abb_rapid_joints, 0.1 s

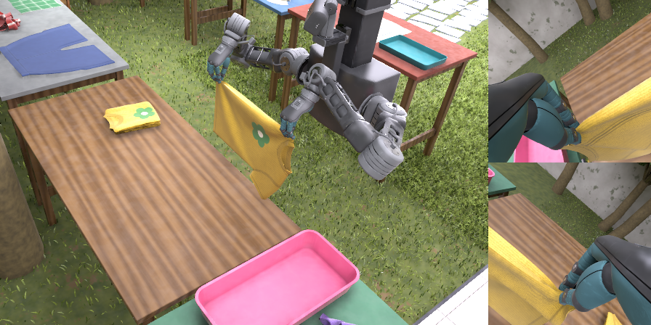R joints 4 69 39 141 86 -103 32, 346 -348 399, 0 0 -100, 99 14 0, 0, tips 16 39 125, 22 52 126, 3 50 125, -13 47 121. L joints 101 37 -68 139 80 -109 96, 344 74 396, 0 1 -100, -100 0 0, 0, tips 16 -36 126, 21 -51 126, 8 -51 126, -12 -47 122. Torso joints 350. Base. Camera 1296 1011 1335, -49 -60 -63, -80 59 6
T_ROB_R: MoveAbsJ [3.6,68.6,39.4,141.2,85.6,-103.5,31.8], vmax, fine, tool0;
T_ROB_R: g_MoveTo 0.0;
T_ROB_R: Set_thumb [15.5,39.1,124.7];
T_ROB_R: Set_index [21.7,51.8,126.1];
T_ROB_R: Set_middle [3.3,49.6,125.2];
T_ROB_R: Set_ring [-12.5,46.9,121.4];
T_ROB_L: MoveAbsJ [101.1,37.5,-68.1,138.8,80.5,-109.1,95.8], vmax, fine, tool0;
T_ROB_L: g_MoveTo 0.0;
T_ROB_L: Set_thumb [15.7,-36.3,125.6];
T_ROB_L: Set_index [21.1,-51.0,125.9];
T_ROB_L: Set_middle [8.1,-51.3,125.6];
T_ROB_L: Set_ring [-12.5,-47.3,122.0];
Set_torso [350.1];
Set_base [0.0,0.0,0.0];

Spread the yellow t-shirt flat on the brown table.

T_ROB_R: MoveAbsJ [3.6,68.6,39.4,141.1,85.6,-103.5,31.8], vmax, fine, tool0;
T_ROB_R: Set_thumb [21.5,82.9,98.8];
T_ROB_R: Set_index [17.8,23.8,111.1];
T_ROB_R: Set_middle [5.3,36.9,117.7];
T_ROB_R: Set_ring [-12.5,47.7,121.6];
T_ROB_L: Set_thumb [21.2,-82.7,98.9];
T_ROB_L: Set_index [18.3,-24.1,111.5];
T_ROB_L: Set_middle [4.6,-37.7,117.5];
T_ROB_L: Set_ring [-12.5,-47.8,122.0];
